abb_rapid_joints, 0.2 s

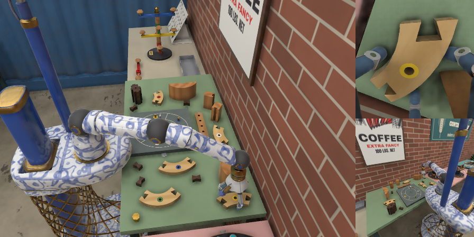R joints 25 77 13 37 -14 64 -110, 674 -234 18, 4 -1 -100, -5 100 -1, 89, tips 0 -52 147, 45 27 147, -45 27 147. Torso joints 584. Base. Camera 366 -856 1068, 8 74 -67, 99 -12 -2
MoveAbsJ [25.1,77.1,13.0,37.2,-13.6,64.3,-109.6], vmax, fine, tool0;
g_MoveTo 89.0;
Set_thumb [0.0,-52.5,146.7];
Set_index [45.4,26.6,146.9];
Set_middle [-45.3,26.5,146.8];
Set_torso [584.0];
Set_base [0.0,0.0,0.0];

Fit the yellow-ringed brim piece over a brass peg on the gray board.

MoveAbsJ [25.1,77.0,13.0,37.3,-13.6,64.2,-109.6], vmax, fine, tool0;
g_MoveTo 78.1;
Set_thumb [0.0,-44.5,146.7];
Set_index [38.4,22.6,147.0];
Set_middle [-38.3,22.5,146.8];
Set_base [0.1,0.1,0.0];
